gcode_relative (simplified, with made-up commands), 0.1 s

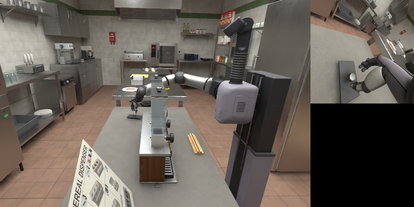R 616 -389 60, 0 0 -100, 47 -88 0, 40, tips 12 13 105, 20 66 105, 6 65 105, -9 34 55. Base. Camera 499 875 563, -3 -94 -33, -100 3 2

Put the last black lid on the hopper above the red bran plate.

G91 G1 X0.5 Y0.5 Z-5.3
